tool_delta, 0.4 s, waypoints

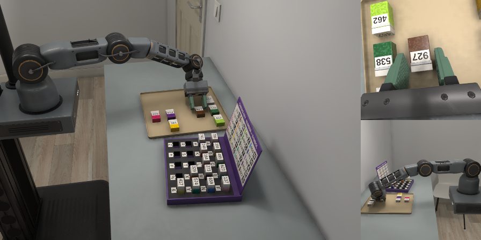R 88 772 1164, 14 68 -72, -98 -1 -20, 43. Base. Camera 804, 1 59 81, 100 -2 0

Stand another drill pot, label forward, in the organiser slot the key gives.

R498500501500500500484 B500500500
